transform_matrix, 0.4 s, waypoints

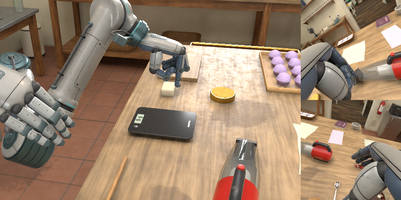R 497 87 1223, -11 41 -91, 93 35 5, 93, tips 15 -10 122, 21 103 119, 4 105 123, -13 105 119, -28 101 98. L 472 441 1160, 24 10 -97, -60 -77 -23, 0, tips 21 -45 80, 18 -50 119, 6 -37 88, -9 -31 78, -20 -32 71. Camera 957 -100 1515, -64 60 -48, 68 73 0
right matrix: -0.338 0.935 -0.107 0.497 0.841 0.351 0.412 0.087 0.422 0.050 -0.905 1.223; gripper: 0.093; thumb: 0.015 -0.010 0.122; index: 0.021 0.103 0.119; middle: 0.004 0.105 0.123; ring: -0.013 0.105 0.119; little: -0.028 0.101 0.098
left matrix: 0.763 -0.599 0.241 0.472 -0.634 -0.766 0.103 0.441 0.123 -0.231 -0.965 1.160; gripper: 0.000; thumb: 0.021 -0.045 0.080; index: 0.018 -0.050 0.119; middle: 0.006 -0.037 0.088; ring: -0.009 -0.031 0.078; little: -0.020 -0.032 0.071

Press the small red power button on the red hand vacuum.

right matrix: -0.339 0.935 -0.107 0.497 0.841 0.352 0.411 0.087 0.422 0.050 -0.905 1.223
left matrix: 0.499 -0.808 0.313 0.621 -0.865 -0.486 0.125 0.447 0.051 -0.333 -0.941 1.102; thumb: 0.021 -0.046 0.080; index: 0.018 -0.050 0.120; middle: 0.006 -0.036 0.088; little: -0.019 -0.032 0.071
